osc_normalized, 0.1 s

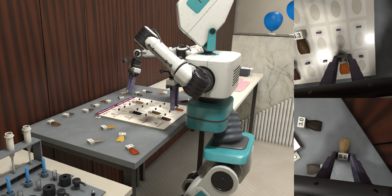R 669 -303 11, 18 18 -97, 70 -71 0, 43. L 263 -89 20, -1 1 -100, -5 -100 -1, 29. Base. Camera -259 1323 524, 42 -86 -29, -90 -44 1

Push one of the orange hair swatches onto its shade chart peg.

[0.000, 0.000, 0.000, 0.000, 0.000, 0.000, 0.75, 0.000, 0.000, 0.000, 0.000, 0.000, 0.000, 0.32, 0.000, 0.000, 0.000]
